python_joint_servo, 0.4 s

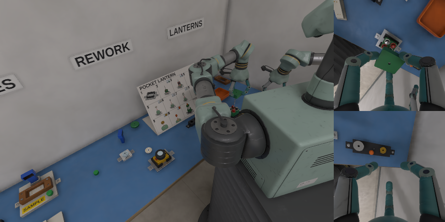R joints 86 65 -91 116 -145 94 -69, 516 -370 141, 40 -13 -91, 6 -98 16, 59, tips 0 -38 147, 32 19 147, -33 19 147. L joints 89 -9 -83 65 -134 118 32, 505 -134 171, 0 0 -100, 100 -5 0, 53, tips 0 34 147, 29 -17 146, -31 -18 147. Torso joints 364. Base. Camera -199 376 717, 77 -12 -63, -23 -97 -10
right.servo_j([1.504, 1.136, -1.587, 2.030, -2.536, 1.639, -1.203])
right.gripper.move(0.059)
right.move_thumb(0.000, -0.038, 0.147)
right.move_index(0.032, 0.019, 0.147)
right.move_middle(-0.033, 0.019, 0.147)
left.servo_j([1.547, -0.164, -1.450, 1.139, -2.341, 2.051, 0.553])
left.gripper.move(0.053)
left.move_thumb(0.000, 0.034, 0.147)
left.move_index(0.029, -0.017, 0.146)
left.move_middle(-0.031, -0.018, 0.147)
torso.move(0.364)
base.move(0.000, 0.000, 0.000)

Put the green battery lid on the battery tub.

right.move_middle(-0.033, 0.018, 0.146)
left.servo_j([1.536, -0.159, -1.454, 1.153, -2.343, 2.045, 0.557])
left.gripper.move(0.038)
left.move_thumb(0.000, 0.022, 0.143)
left.move_index(0.017, -0.010, 0.143)
left.move_middle(-0.017, -0.008, 0.142)
base.move(0.000, 0.000, -0.001)
